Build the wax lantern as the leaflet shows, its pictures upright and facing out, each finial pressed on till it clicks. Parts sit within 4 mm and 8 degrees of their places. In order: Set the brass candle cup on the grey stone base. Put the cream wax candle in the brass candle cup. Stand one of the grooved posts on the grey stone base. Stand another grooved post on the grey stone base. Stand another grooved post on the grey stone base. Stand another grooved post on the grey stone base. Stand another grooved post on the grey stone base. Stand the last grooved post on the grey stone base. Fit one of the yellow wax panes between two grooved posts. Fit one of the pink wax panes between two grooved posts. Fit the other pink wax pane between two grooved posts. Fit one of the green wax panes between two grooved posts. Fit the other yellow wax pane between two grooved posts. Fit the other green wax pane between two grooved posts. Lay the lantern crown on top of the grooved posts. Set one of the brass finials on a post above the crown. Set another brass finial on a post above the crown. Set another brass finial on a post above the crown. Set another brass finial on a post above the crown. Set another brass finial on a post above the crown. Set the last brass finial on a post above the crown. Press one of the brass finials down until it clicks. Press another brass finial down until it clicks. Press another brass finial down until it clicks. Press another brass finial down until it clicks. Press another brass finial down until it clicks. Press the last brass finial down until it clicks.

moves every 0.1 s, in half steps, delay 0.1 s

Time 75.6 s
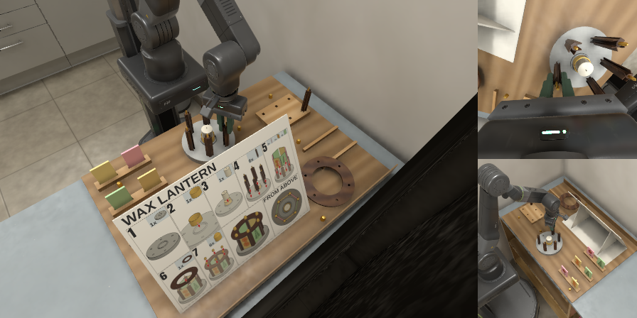C556 R492663386500600499407500538015e463537444

R500500502
hold
hold
R500500502500500500515
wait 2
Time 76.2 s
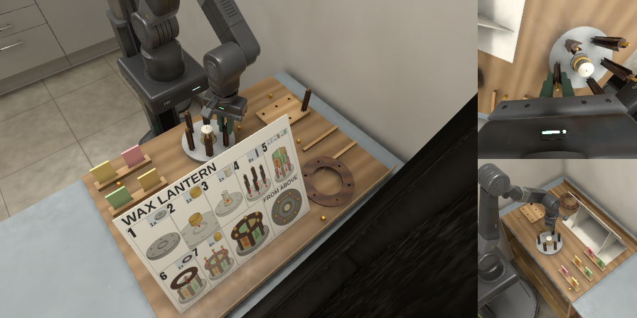C556 R492664386500600499407500538015e463537444

hold
hold
R498498500
R498478500
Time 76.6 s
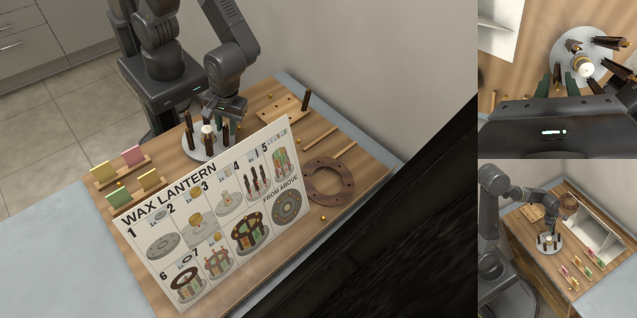C556 R492664387500600499407500538030e463538443

R498440500
R518430514500478500500
R552454533500440500500
R581478547500410500503
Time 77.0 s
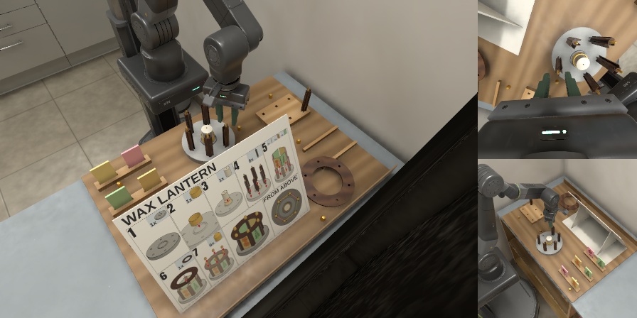C556 R495653388500600499404500526030e459535449

R589488553502398500500
R589492555502396500500
R589492553500398500500
R589492553500398500503
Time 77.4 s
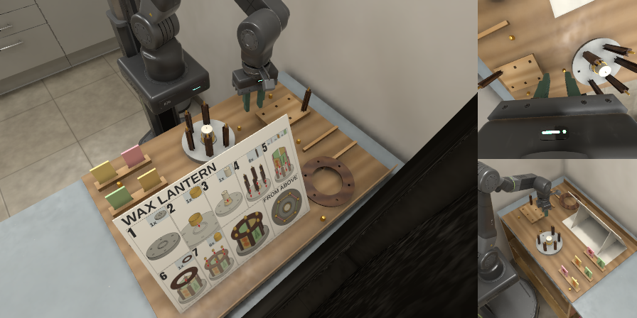C556 R517650401500600499416500445033e466535455

R589492553500396500500
R589492553502396500500
R589490553502396500500
R589490553500396500500
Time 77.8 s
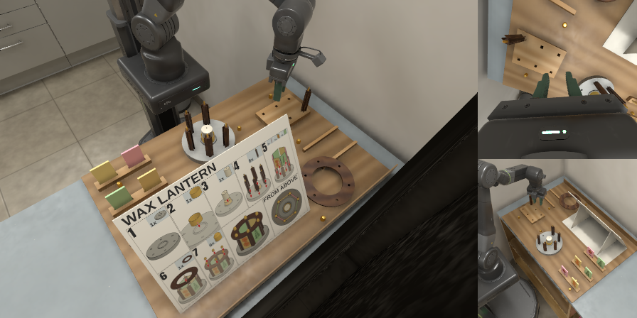C556 R534649410500600500470500405033e473537457

R587492553500396500500
R583494551502402498500
R575498545502412498500
R552508531500436500500
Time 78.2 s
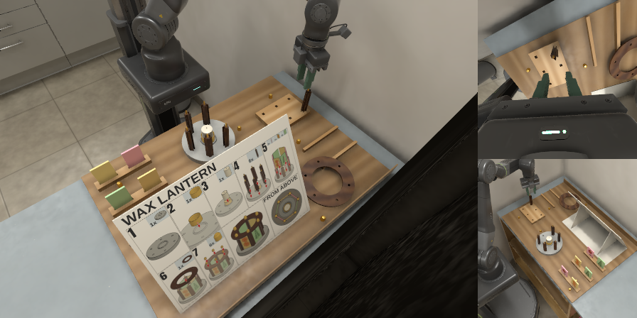C556 R553648422500600500543500410033e483541461

R524520514500470500500
R502520504
R496510500
R496500500500500498500
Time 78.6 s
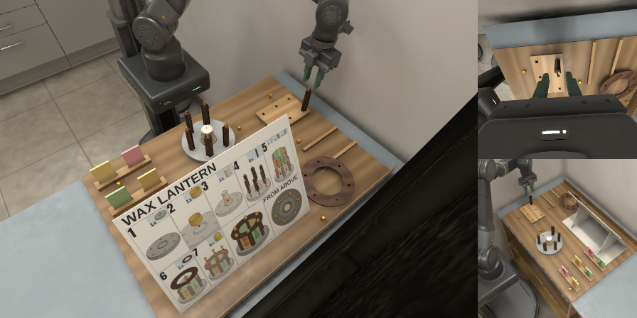C556 R558651425499600500561500421033e488544461

hold
hold
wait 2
R496498498
hold
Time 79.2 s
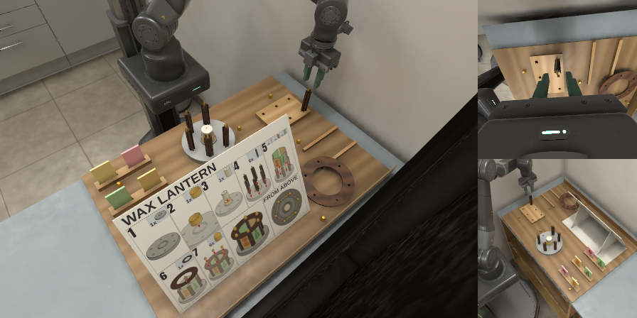C556 R558651425500600500561500421033e488544461

R496498500
hold
hold
R496522500
R496544498
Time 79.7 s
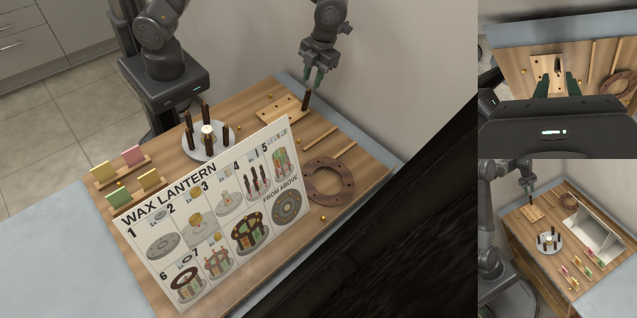C556 R558652424500600500561500421033e488544461

R496554498
R498550500
R498536502
R496516502
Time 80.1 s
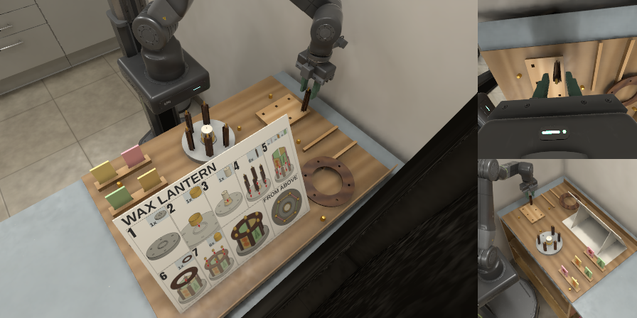C556 R558663424500600500561500421033e493547460

R496504500
hold
hold
R498498500500500500475
hold
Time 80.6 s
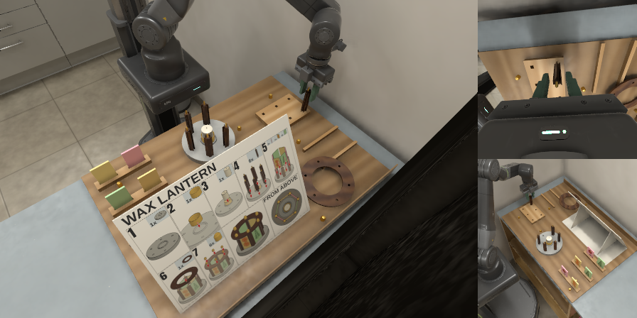C556 R558665424500600500561500421033e494548459

hold
hold
hold
hold
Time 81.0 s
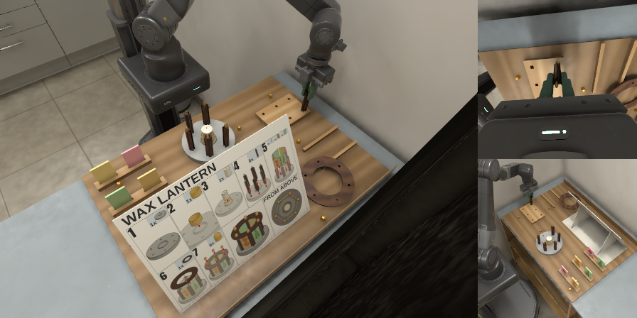C556 R558665424500600500561500421015e494548459

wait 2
R496472500
R490450498500506500500
R456454487500528498500
R418476475500552500500
R393486466500568500500
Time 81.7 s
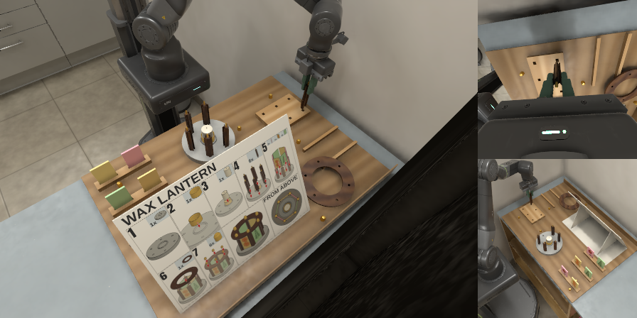C556 R554658423500600500554500416015e489545460

R387492464500574500500
R385492464500574500500
R385492464500574502500
R385492464500574502500
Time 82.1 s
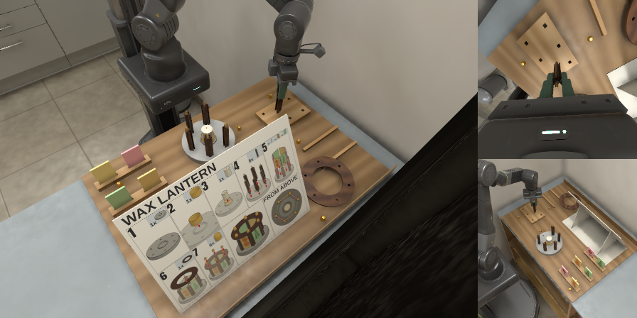C556 R531656415501600500503500400015e474537458

R387494464500574500500
R387494464500574500500
R389494466500572502500
R402496469500566502500
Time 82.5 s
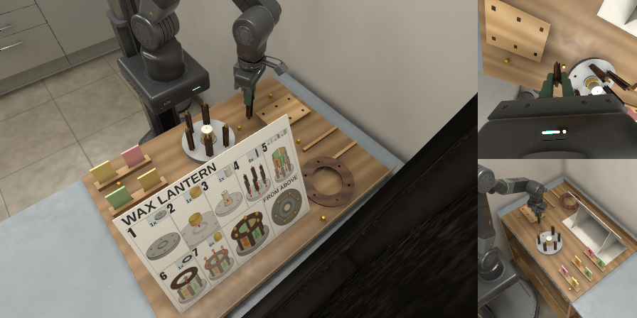C556 R507654407501600500450501414015e461533458

R418502473500554502500
R452514485498530502500
R484522494
R500516500
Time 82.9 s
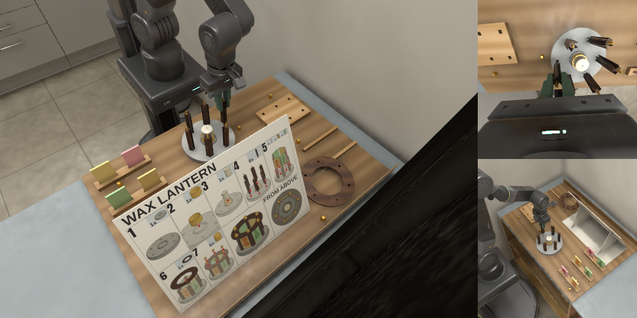C556 R489656402500600500421500439015e455532456

R502504500500500500500
hold
hold
hold
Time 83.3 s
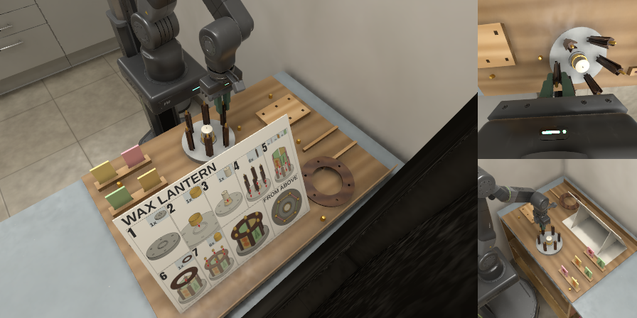C556 R490657402500600500421500439015e456532456

hold
R500500502
R502500502
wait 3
R498506502
R498512502
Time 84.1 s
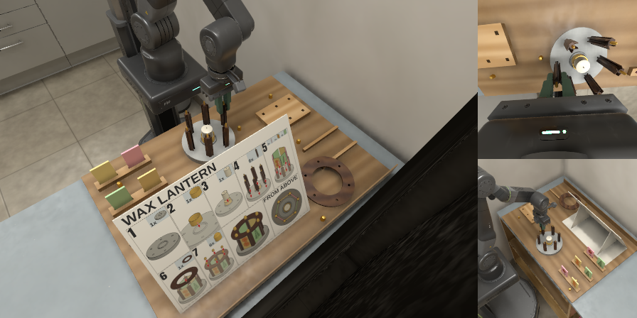C556 R490657402500600500421500439015e456532456

R498514500
R498514500
R498516502
R498516502
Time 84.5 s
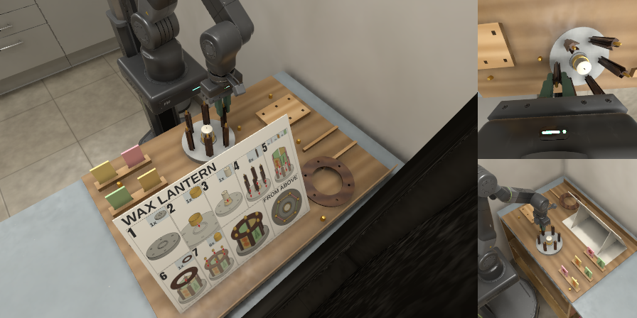C556 R490660402500600500421500439015e457533454

R500514500
R500510500
hold
R498502502
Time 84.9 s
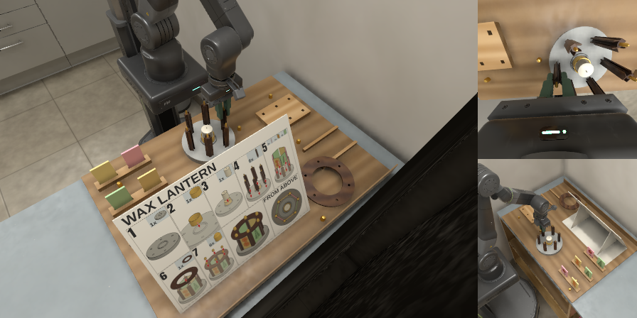C556 R490664402500600500421500439015e459534452

hold
hold
R498500502500500500515
hold
hold
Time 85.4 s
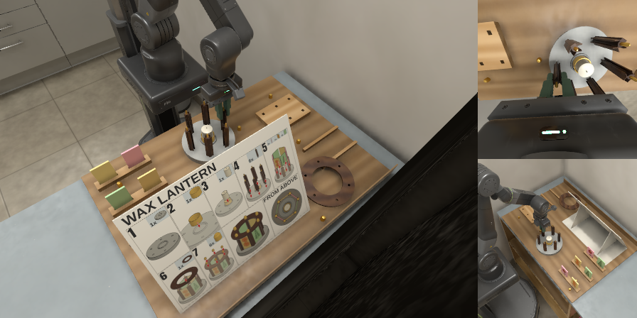C556 R490664402500600500421500439015e459534453

R500500500
hold
hold
R498478502
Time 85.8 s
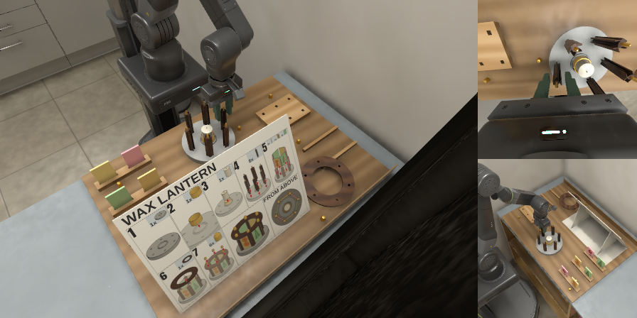C556 R490664402500600500421500439030e460534452

R498442502
R484428484500486500500
R455444457500462500500
R433472431500440500492
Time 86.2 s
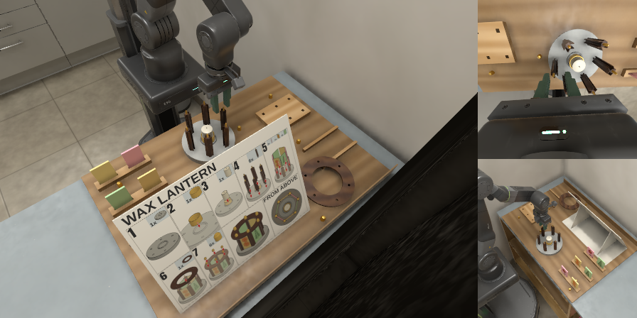C556 R488653399500600499426500433030e454531457

R421492417500428500500
R415502413500424502500
R413504413500422502500
R413504413498422502500
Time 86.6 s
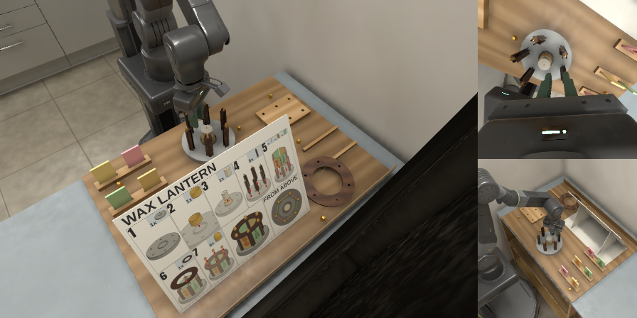C556 R468651379500600501477501403022e449533447

R413504411498422500500
R413504411500422500500
R413506411498422502500
R421514421498430502500
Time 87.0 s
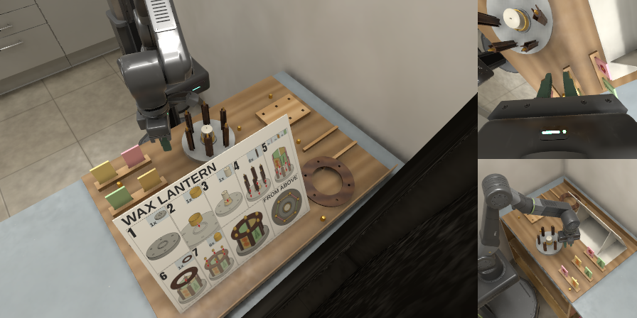C556 R452652362501600501527501404022e446536437

R435524435498442502500
R455532457498460500500
R480534482500480500500
R496526498
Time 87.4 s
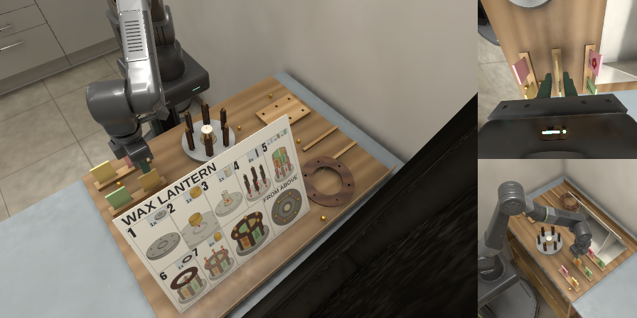C556 R440657350501600500560500420022e443542424

R502512504498500502500
R502500504
hold
hold
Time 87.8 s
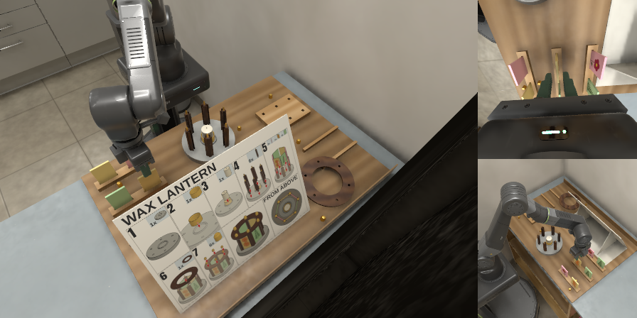C556 R440660350500600500561500421022e443543422

hold
hold
hold
R500498504
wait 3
R502514502
R502528502
R500534502
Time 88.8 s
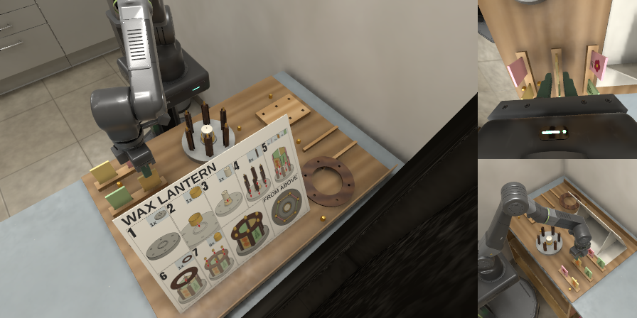C556 R440662350500600500561500421022e443543422

R500532504
R500524504
R500514502
hold
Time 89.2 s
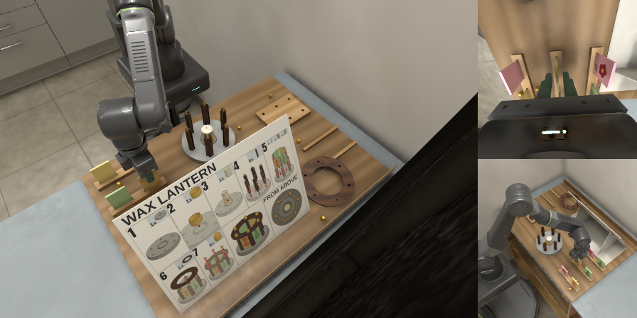C556 R440668350500600500561500421022e444546418

hold
R500498504500500498478
hold
hold
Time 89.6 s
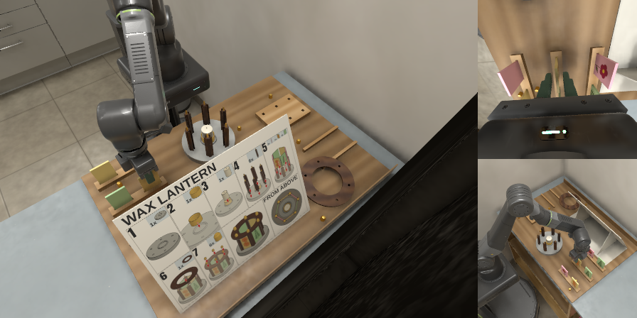C556 R440669350501600500561500421022e444546417

hold
hold
hold
hold
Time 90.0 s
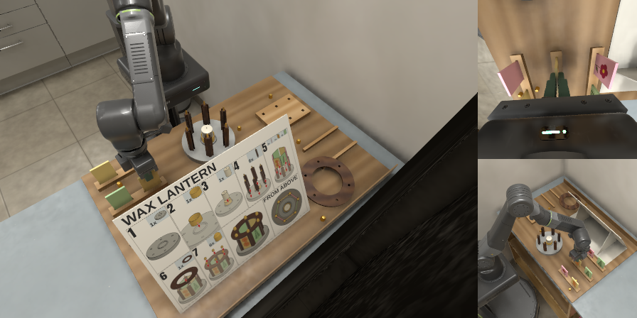C556 R440669350501600500561500421004e444546417

hold
R500472502
R502444504
R508418518
R519406536
R533412564
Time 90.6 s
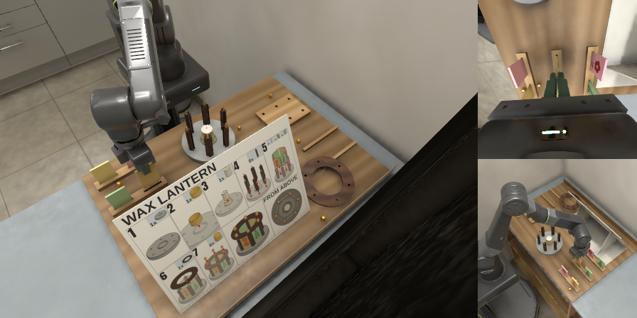C556 R441656352501600500561500421004e443540429

R547432587
R555446599
R558452605
R558454605
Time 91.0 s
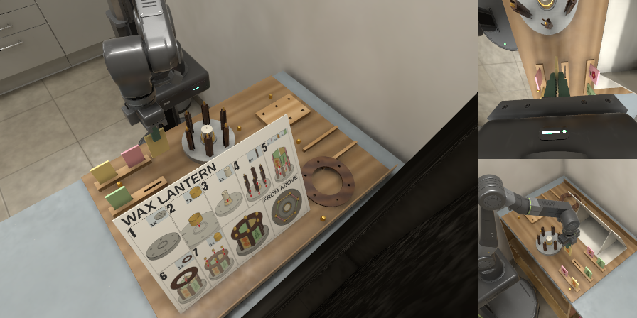C556 R450643368500600500561499421004e443533445

R558454605
R558454605
R555460601
R545494583
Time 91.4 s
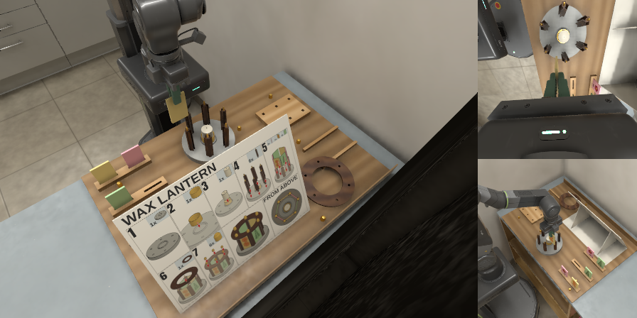C556 R462633390500600499561499421004e438528467

R533528560
R518538530
R506530510
R502516500500500500500
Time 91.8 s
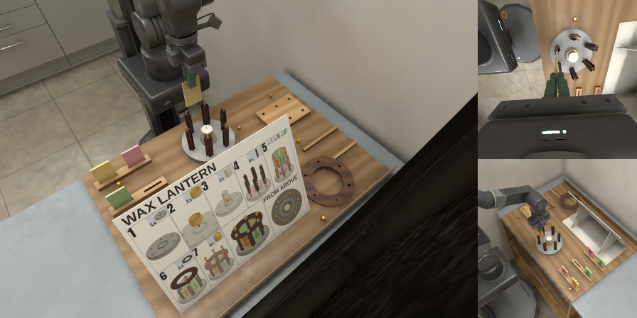C556 R469636404500600500561500421004e435528474

hold
hold
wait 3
R500500498
hold
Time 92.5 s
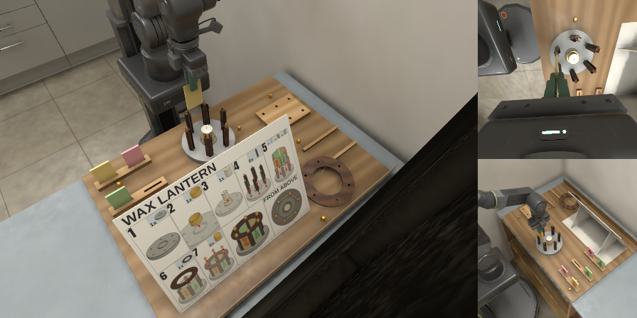C556 R470638403500600500561500421004e436528473

hold
hold
R498508502
R498516502
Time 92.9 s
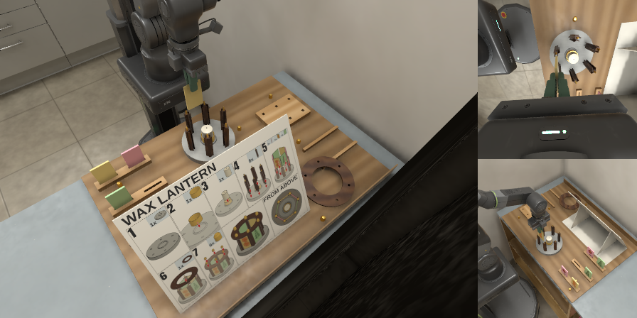C556 R470638403500600500561500421004e436528473

R498520502
R500520500
R500524500
R500530500
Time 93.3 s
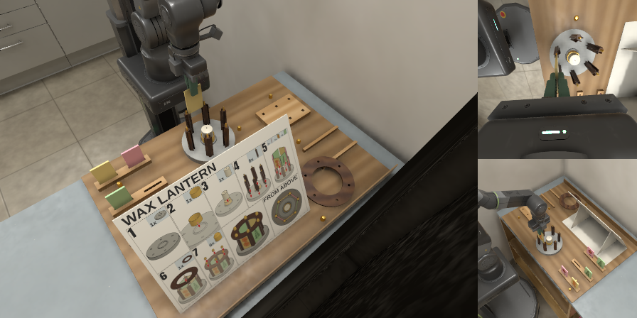C556 R469642403500600500561500421004e438528471

R500542500
R500554500
R500560502
R500556500
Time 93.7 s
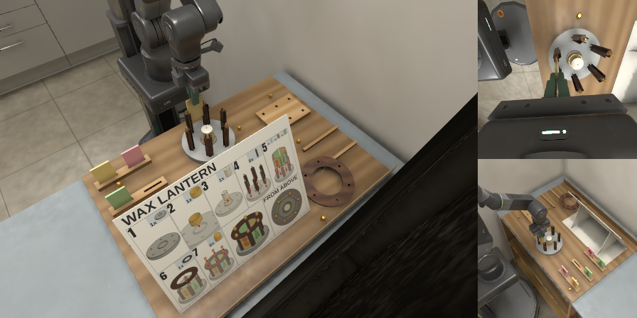C556 R469652403500600500561500421004e442529465

R500548500
R500536500
R498524502
R498514502
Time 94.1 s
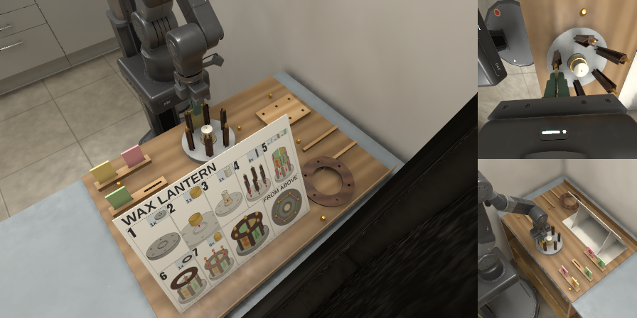C556 R469662403500600500561500421004e448531457

hold
hold
R500502500500500500516
hold
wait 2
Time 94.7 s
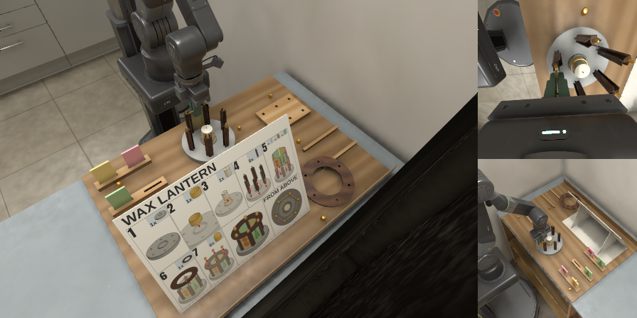C556 R469663403500600500561500421004e449531455

hold
hold
R500492502
R500464502
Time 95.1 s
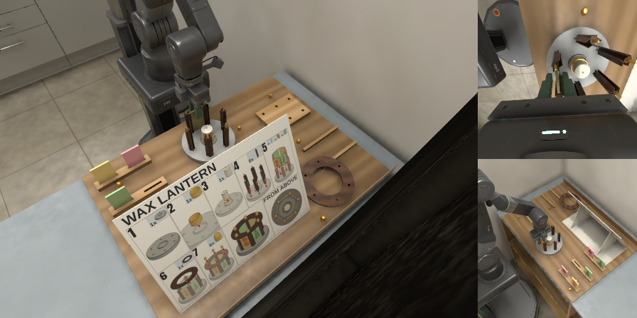C556 R469664403500600500561500421020e450531455

R496438496
R470442478
R439464457500502500503
R419488441
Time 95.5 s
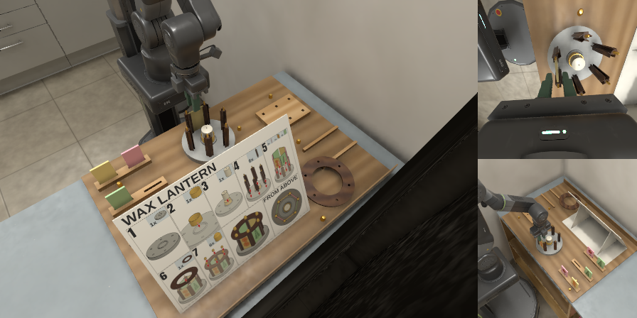C556 R467654401500600500561500421020e444529462

R411502433500500502500
R409508431
R407510431
R407510433
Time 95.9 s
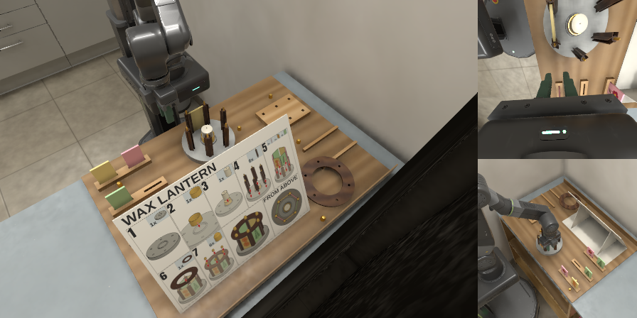C556 R446653386500600500560500420023e441531451

R409510435
R419512441
R433516451
R462522471
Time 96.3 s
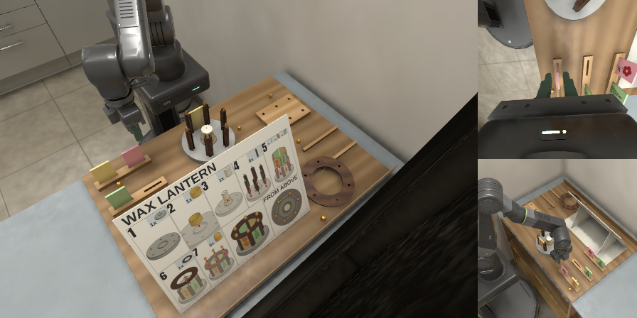C556 R428655372500600500560500420023e436535439

R488526490
R500518502
hold
hold
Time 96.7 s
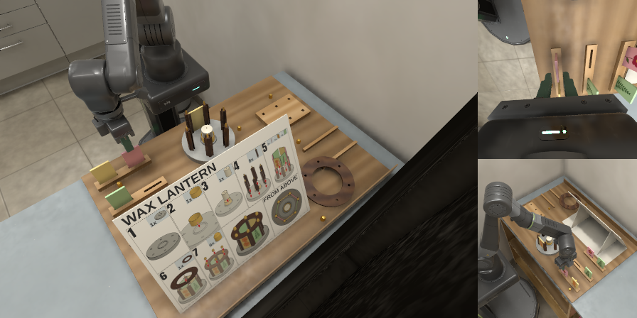C556 R425660370500600500561500420023e436536435

hold
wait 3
R502498504
hold
hold
